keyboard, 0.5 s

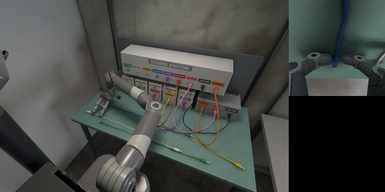R -331 816 870, -33 94 7, -35 -5 -94, 20, tips 0 -23 157, 30 125 157, 0 21 160, -30 125 157. Base. Camera 1648, -1 65 76, 100 2 0

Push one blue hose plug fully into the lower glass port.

> f8 s1 x1
